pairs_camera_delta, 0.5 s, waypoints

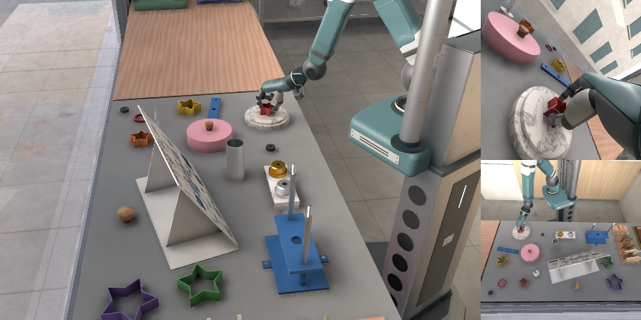R 93 -183 1697, -17 70 69, -90 -40 18, 17, tips 15 25 124, 16 69 125, 6 44 67. Base. Camera 873, -1 -82 -57

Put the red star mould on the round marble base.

position x=+0 y=+0 z=+0 grip=+2 thumb thumb_x=+0 thumb_y=-2 thumb_z=+0 index index_x=+0 index_y=+2 index_z=+0 middle middle_x=+0 middle_y=+0 middle_z=+0 | base forward=+0 left=+0 turn_left=+0.0
